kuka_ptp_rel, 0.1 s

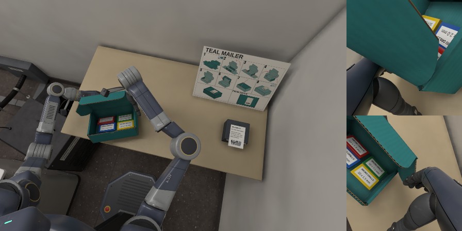R joints 9 92 -73 60 83 -97 14, 532 -22 1073, -41 -26 -88, 70 53 -48, 91, tips 15 -10 124, 20 96 127, 4 97 125, -12 104 121, -27 100 105. L joints 42 46 -42 63 77 -89 -77, 544 219 890, 5 -20 -98, -24 95 -21, 96, tips 16 9 124, 21 -103 125, 4 -103 125, -13 -104 122, -28 -102 104. Torso joints 603. Base. Camera 263 -257 1883, 31 7 -95, 23 -97 0

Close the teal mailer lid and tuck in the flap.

R: PTP_REL {A1 -0.03, A2 -0.02, A3 -0.01, A4 -0.08, A5 -0.02, A6 0.02, A7 -0.05}
R: GRIP(96.0)
R: SET_index({index_x 0.4, index_y 2.0, index_z -0.7})
R: SET_middle({middle_x -0.1, middle_y 1.6, middle_z 0.1})
L: PTP_REL {A1 -0.03, A2 0.02, A3 0.00, A4 -0.10, A5 0.01, A6 0.03, A7 -0.04}
